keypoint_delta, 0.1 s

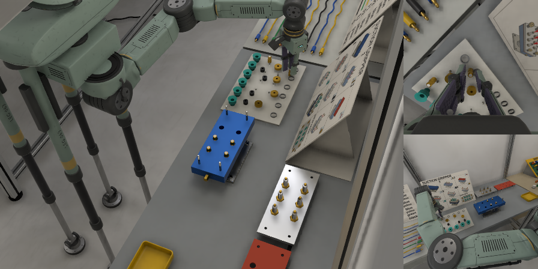R 212 1145 1274, 0 100 0, 43 0 -90, 21. Base. Camera 2029, -6 75 66, 100 8 0

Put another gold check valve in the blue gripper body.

R500503500500501500500501500 B500500500
